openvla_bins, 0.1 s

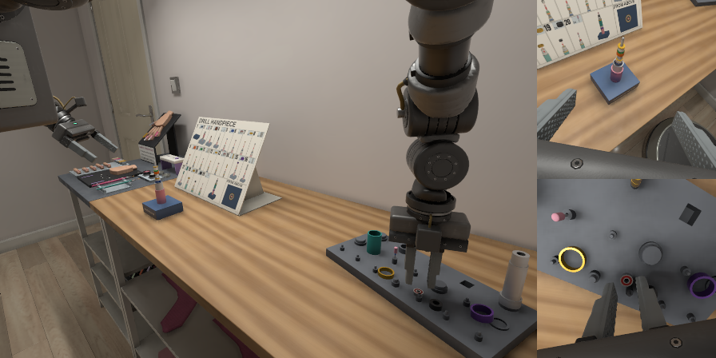R 262 170 520, 5 95 31, 92 8 -38, 23. L -497 -79 903, 77 61 18, -2 31 -95, 110. Camera 390, -5 -95 -31

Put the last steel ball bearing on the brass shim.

128 132 129 128 128 128 53 128 128 128 128 128 128 255
